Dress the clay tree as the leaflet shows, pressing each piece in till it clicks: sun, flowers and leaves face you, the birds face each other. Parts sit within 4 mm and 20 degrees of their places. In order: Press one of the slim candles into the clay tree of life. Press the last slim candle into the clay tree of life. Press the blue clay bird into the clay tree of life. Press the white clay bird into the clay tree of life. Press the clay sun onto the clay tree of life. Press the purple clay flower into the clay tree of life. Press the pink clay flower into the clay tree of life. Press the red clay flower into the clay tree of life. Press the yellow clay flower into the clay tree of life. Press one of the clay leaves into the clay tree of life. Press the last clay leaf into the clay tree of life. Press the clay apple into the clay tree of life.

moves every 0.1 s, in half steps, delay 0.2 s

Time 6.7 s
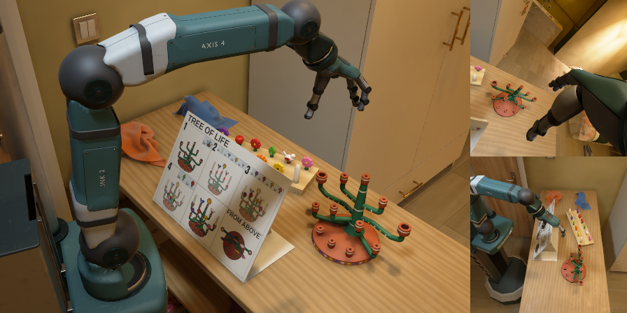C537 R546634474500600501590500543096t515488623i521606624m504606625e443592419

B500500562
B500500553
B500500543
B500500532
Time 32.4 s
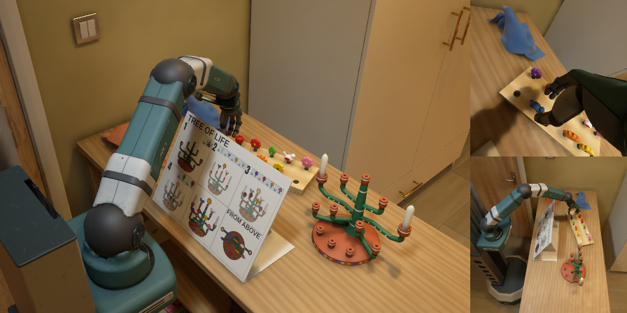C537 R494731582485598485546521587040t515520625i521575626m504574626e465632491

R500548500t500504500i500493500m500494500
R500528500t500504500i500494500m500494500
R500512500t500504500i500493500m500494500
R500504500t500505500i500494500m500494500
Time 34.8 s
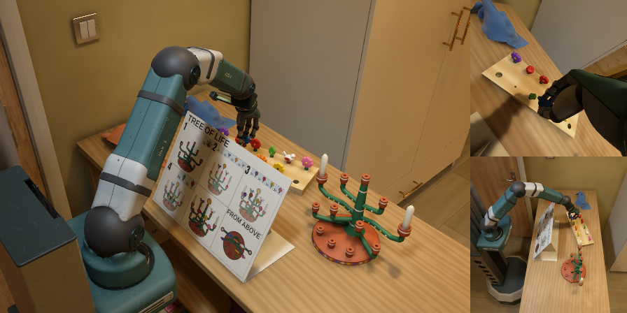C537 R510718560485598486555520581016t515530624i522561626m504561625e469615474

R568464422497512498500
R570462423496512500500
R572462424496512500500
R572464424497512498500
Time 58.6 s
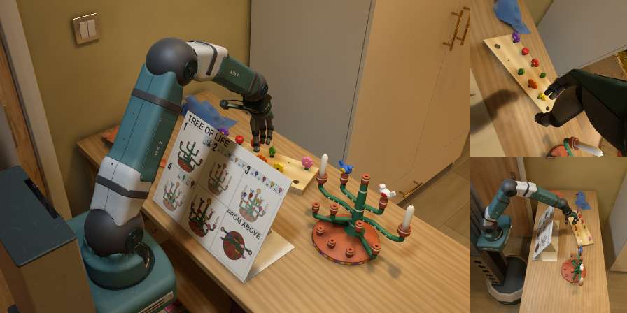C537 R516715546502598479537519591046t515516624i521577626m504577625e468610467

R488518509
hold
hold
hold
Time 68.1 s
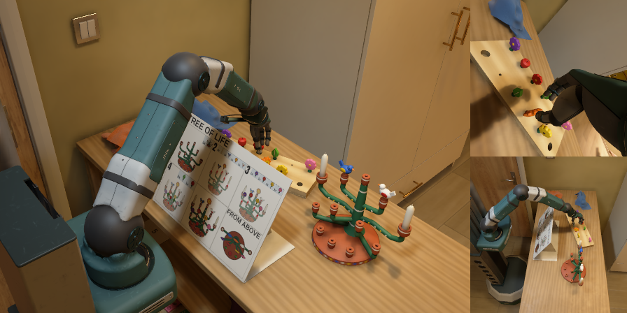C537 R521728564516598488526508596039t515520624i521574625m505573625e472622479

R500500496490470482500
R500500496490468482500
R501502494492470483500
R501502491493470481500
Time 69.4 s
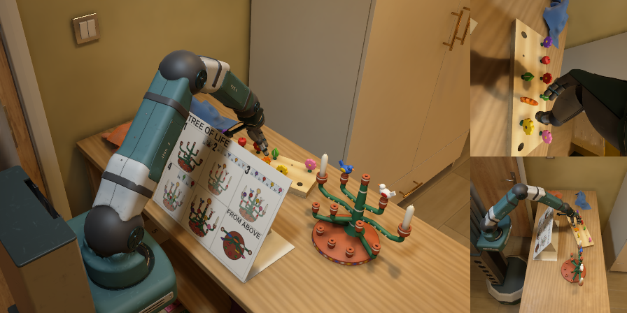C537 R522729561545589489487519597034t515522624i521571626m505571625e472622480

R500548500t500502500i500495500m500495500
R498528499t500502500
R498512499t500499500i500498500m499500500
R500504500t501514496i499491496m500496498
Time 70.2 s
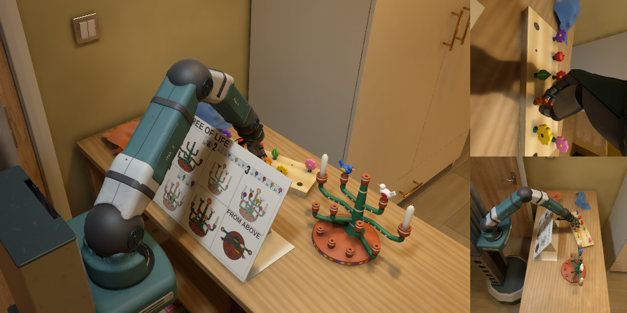C537 R523741561545589489487519597007t515536623i521558625m504559624e474628483

Rt502519493i499486495m500493497
R503498499498508508500t502516494i499488495m499494497
R504498500496518514500t501513495i499490496m499495498
R504498500497522517500t500510497i499492497m500496499
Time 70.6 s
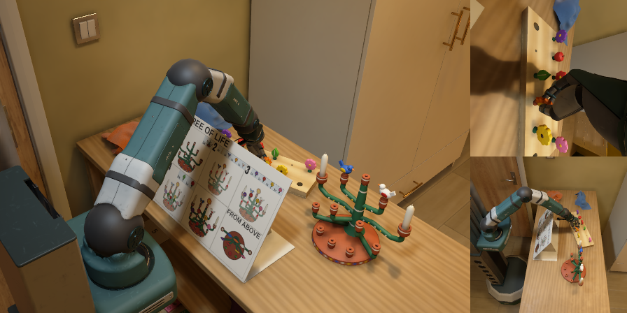C537 R522741561545589489488519597007t516536623i522558625m505559625e474628484

R503498502498522515500t500509497i499493497m501497499
R502500501500522516500t500509497
R503498502501524514500t500509497m500498499
R503498502501524514500t500510497i500492497
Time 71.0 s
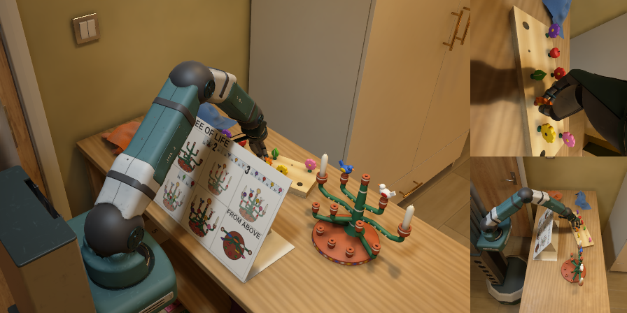C537 R523741562529593480503520598008t516535623i521558625m505558625e475630484

R502498501499522513500t500512496i500490497m500496499
R500500500499514509500t501514495i500489496
hold
Rt500514495
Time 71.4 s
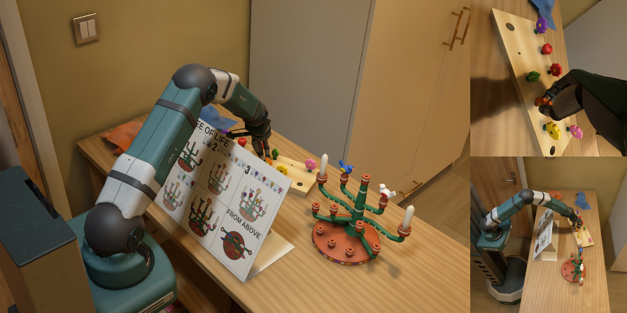C537 R523741562518596477515521597008t516535623i521558625m504558624e476632485

Rt500513496i499490497
R498496499t500512496i499491497
R498482499
R498464499m500497499
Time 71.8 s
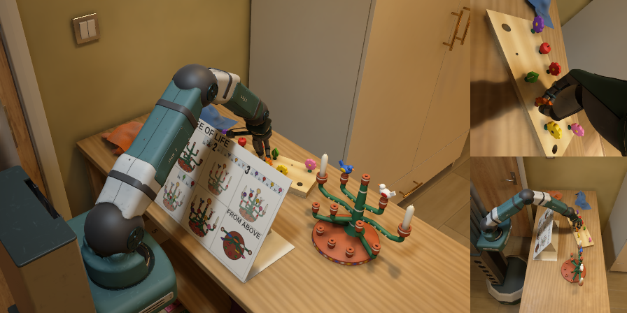C537 R523741562518596477516521597008t516535624i521558625m504558625e476632485

R503442495500502500500t500511497
R509426489i500492497
R525416475500506500500
R540414461500510500500
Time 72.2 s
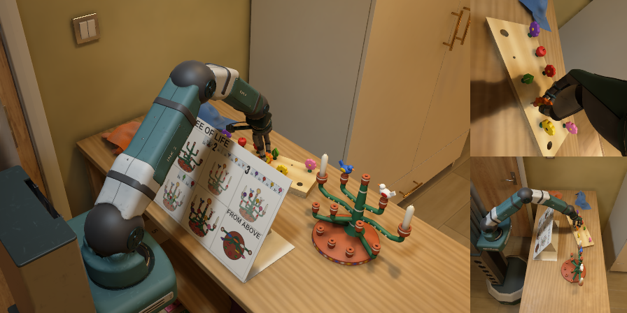C537 R524732561518596477517520596008t515535624i521558625m504558625e475626481

R548416452501512498500
R551420447501512498500
R555422444501512498500
R556426443500514500500
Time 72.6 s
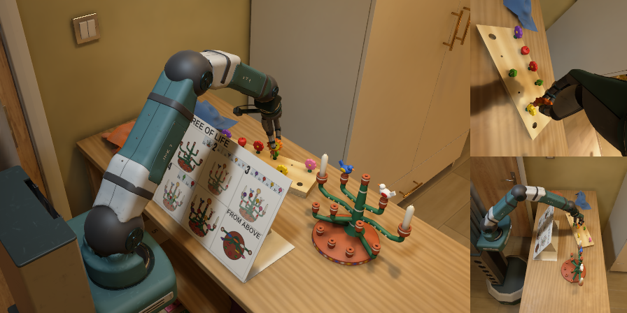C537 R533712551517596477525519595008t515535624i521558625m504559625e474616471

R559428442500514500500
R560430440501514498500
R562432437501514498500
R563434435501514498500
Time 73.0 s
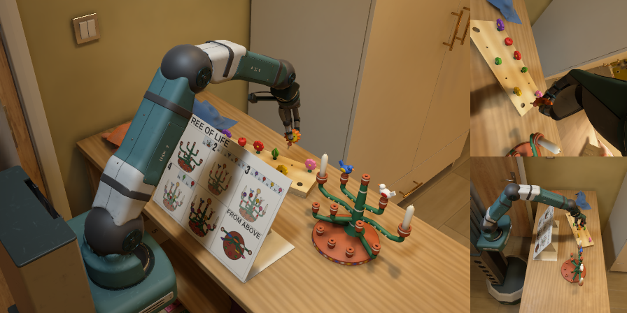C537 R543698540515596476533518593008t515535624i521557625m504559625e475610462

R566438435501516498500
R567444433501516498500
R569452430501516498500
R571460426501516498500
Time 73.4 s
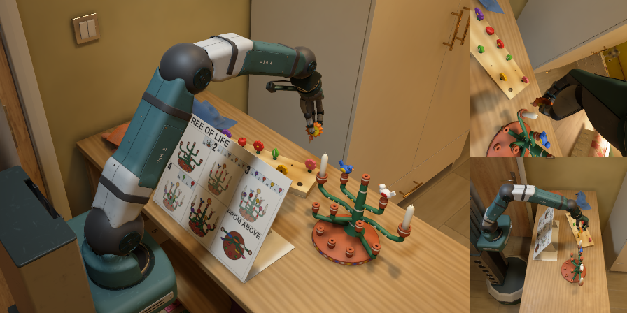C537 R556684527513596475544516588008t515535624i521557625m504559625e476607455

R575472424501518498500
R576488422501518498500
R571510426500516500500
R562526437499514497500
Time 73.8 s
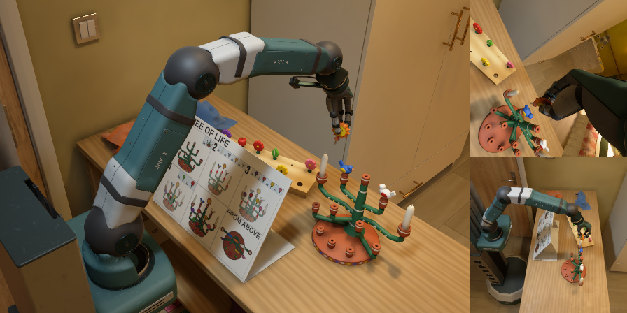C537 R571677511511596474555515582008t515535624i521557625m504559625e480607450

R545536453501510498500
R530534467500506500500
R518528478500504500500
R513520487
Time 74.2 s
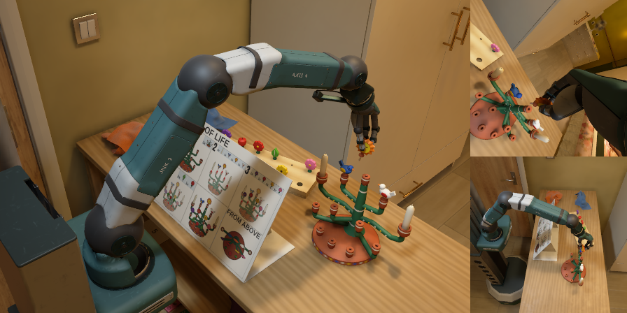C537 R582682500509596474563515576008t515535624i521557625m504559625e486610448

R506510494
R501504498
hold
R501500498500500500500
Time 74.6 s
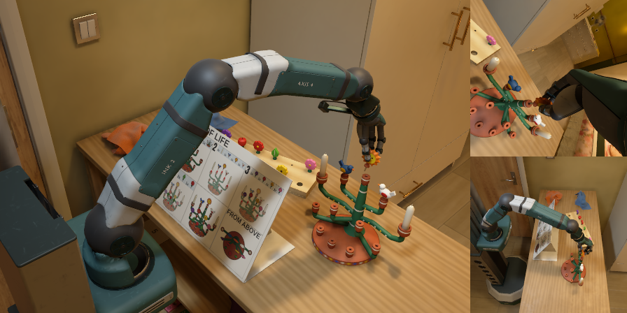C537 R584686497509596473564515575008t515535624i521557625m504559625e487611448

hold
R504504498502500497500
R508508498503500495500
R507510497503500495500
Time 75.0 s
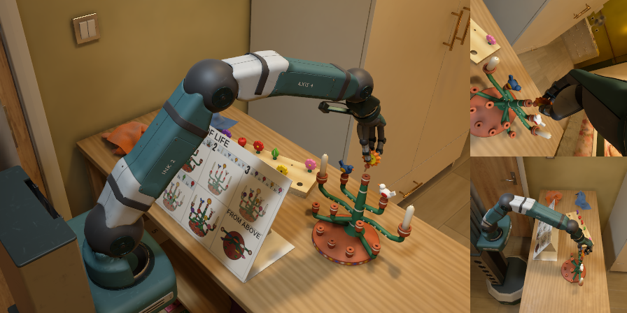C537 R584686497509596473564515575008t515535624i521557625m504559625e487611447

R503514499
R500516500
R500518500502502501500
R499514502505510503500
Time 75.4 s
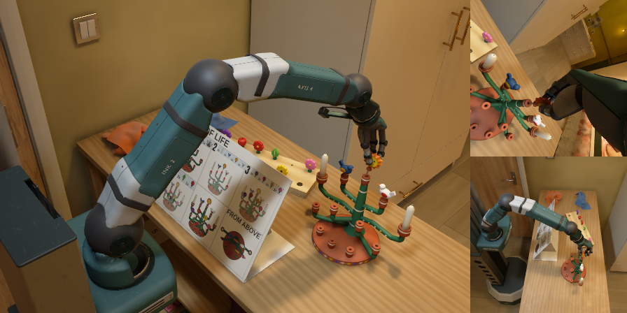C537 R585689497512596475565512575008t515535624i521557625m504559625e487611447

R496508502511518505500
R493506503514522504500
R496508502514522504500
R499506502510514504500
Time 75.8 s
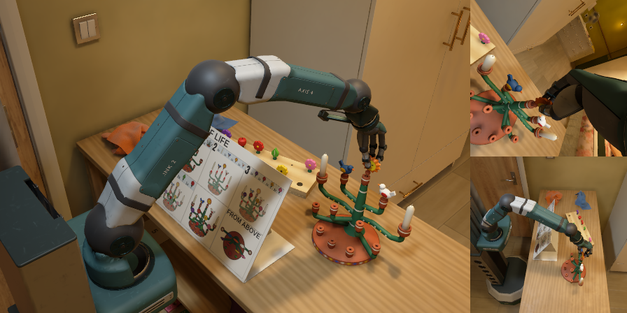C537 R585692497507598480573509568008t515535624i521557625m504558625e487611447

hold
hold
hold
hold
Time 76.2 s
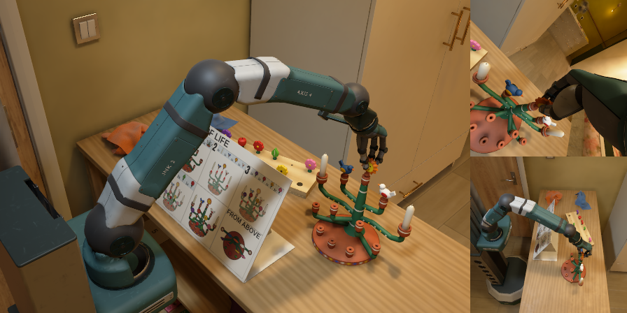C537 R585693498505599484577507564008t515535624i521557625m504558625e487611447

hold
R498498503
hold
R498500503
hold
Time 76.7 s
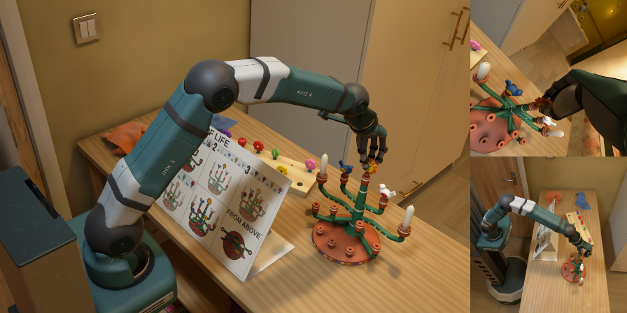C537 R585693498505599484577507564008t515535624i521557625m504558625e487611447

hold
R499506502
R499512502
R499514502
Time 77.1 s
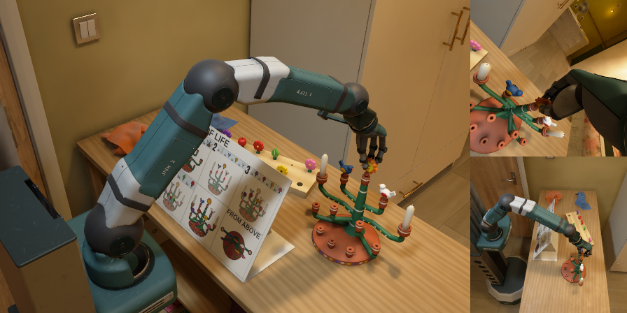C537 R584693498505599484577507564008t515535624i521557625m504558625e487611447

R499512502
hold
hold
R500500500
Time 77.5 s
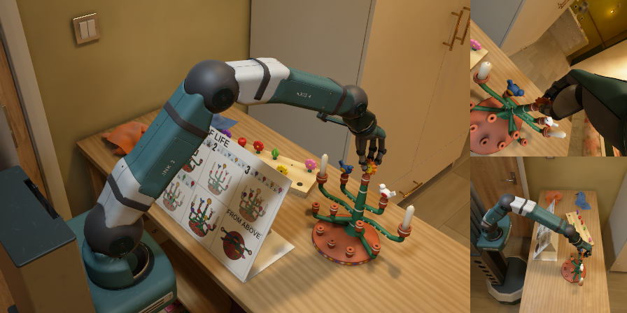C537 R584694498505599484577506564008t515535624i521557625m504558624e488611447

R500492500i500494498
hold
hold
hold
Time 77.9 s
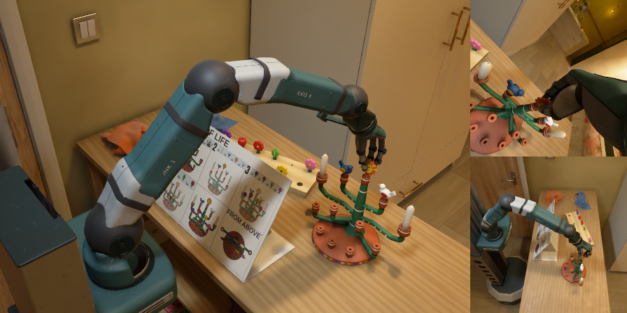C537 R584694498505599484577507564008t515535624i522557625m504558625e487611447

R500494500t500505498i499497499m500498499
R499490502t499500500i499500500m500499500
R501480503t500498500i500502500m500502500
R499470509t500496500i501504500m500504500
R483476527502496501500t500490500i501511500m500511500
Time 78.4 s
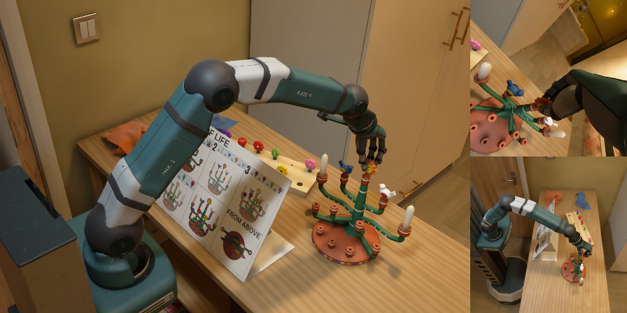C537 R584692498505599484577507564011t515533624i521558625m504559625e487611447

R464488548502492501500t500489500i500511500m500510500
R446502565501490503500t500493500m500507500
R435512575502488504500
R432520578503488502500
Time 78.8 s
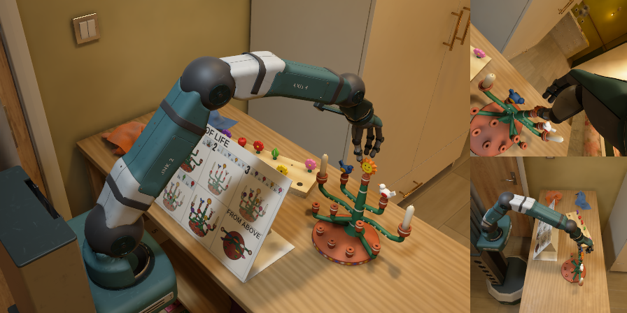C537 R578689508505599485573507568032t515522624i521569625m504570625e484609449

R430522579505490503500
R429524578504490505500
R430528579504490505500
R429530578505492503500
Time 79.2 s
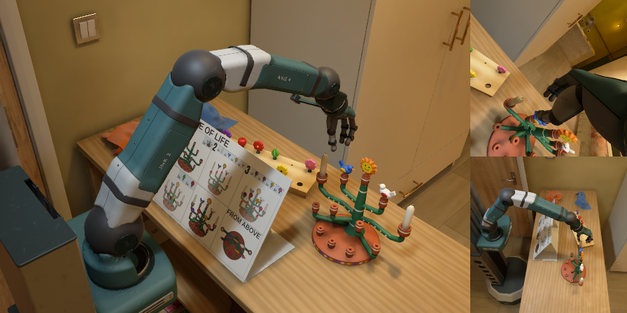C537 R565693522504599488568506573034t515522624i521570625m504571625e480609455

R430528577505492503500
R430528577504492505500
R430530579504492505500
R430532577506492506500
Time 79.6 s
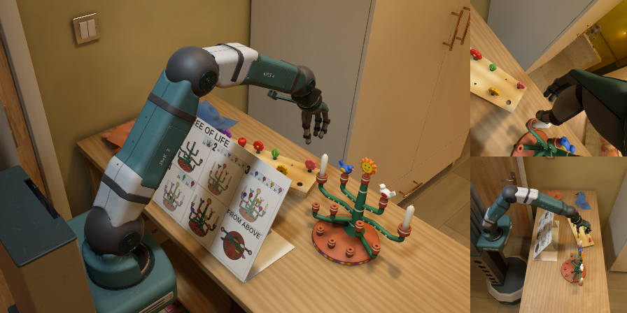C537 R549700541501600491562506578034t515522624i521570625m504571625e477611462

R430530577507494504500
R430532577507494504500
R431532575504492505500
R429534574504492505500
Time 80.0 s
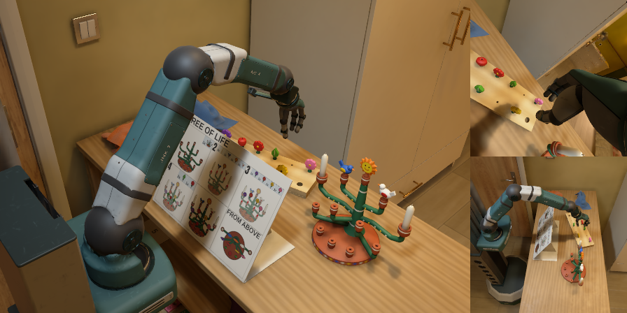C537 R535706557498600495558505581034t515522624i521570625m504571625e474615470

R429532574504494505500
R430532577504492505500
R431534575505492503500
R431536575505494503500
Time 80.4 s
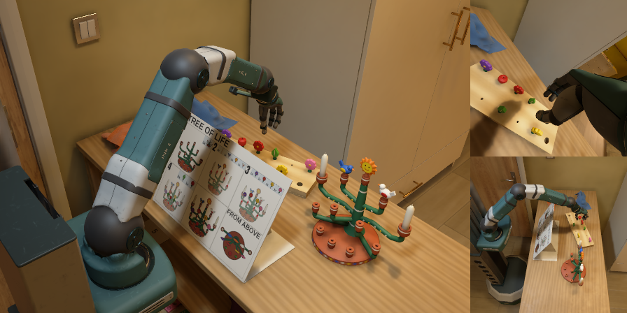C537 R522713571495600497554505584034t515522624i521570625m504571625e471622479

R429536574504494505500
R429536574504492505500
R433534572503492502500
R440532564503492502500
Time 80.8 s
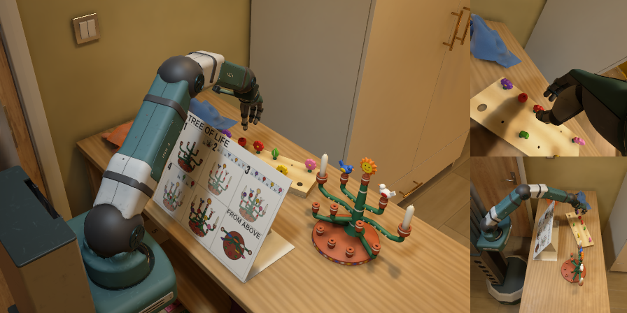C537 R506721589492600499548505588034t515522624i521570625m504571625e468631489

R448528555503494502500
R461522542502494501500
R472516530502496501500
R483510516
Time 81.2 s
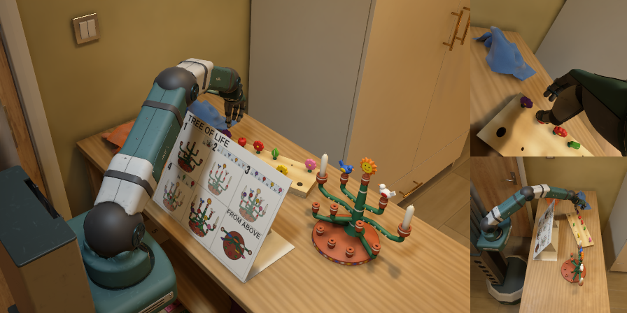C537 R495727601490600500544504590034t515522624i521570625m504571625e464642496

hold
hold
hold
hold
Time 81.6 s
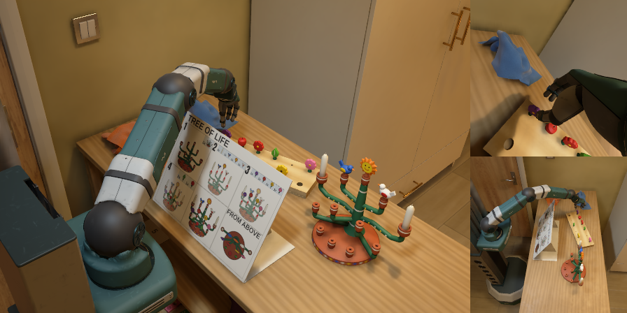C537 R493729604490600500543504590034t515522624i521570625m504571625e463644497

hold
R501500498
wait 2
R501498498
hold
R501504498t500507500i500495500m500494500
R499532497t500513500i500489500m500488500
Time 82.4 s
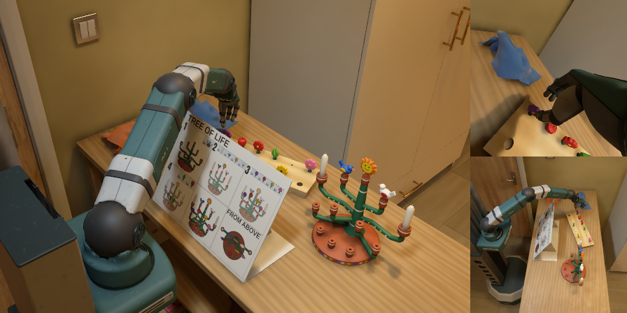C537 R493728603490600501543504590034t515522624i521570625m504571625e463643497

R498556496500498500500t500512500i500489500m500489500
R497558498t501505499i500497499m500499499
R498546499t502517494i499490496m500495497
R500526500t501503499i500497500m500498500
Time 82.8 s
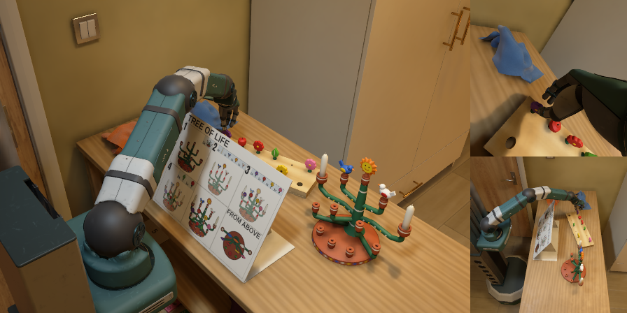C537 R492736603491600500542504591012t515534624i521560625m504560625e464647499

R500514500t501515495i499488497m500493499
R501512498500500500500t503528487i499480492m501490496
Rt504534483i498477489m501488495
Rt504530485i498481491m501490495
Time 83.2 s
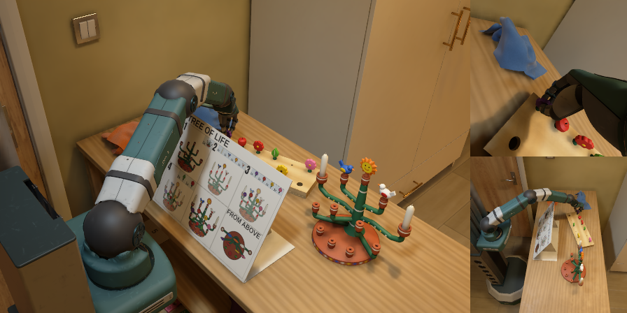C537 R492740603491600501542503591005t515537623i522557624m504558624e464649499

R498510499498498499500t503527487i496483492m500490496
R497510501496492495500t503524490i496486494m500491497
R496510500494484491500t503520492i498487495m500493497
R498510499493480489500t503517493i500488495m500494497
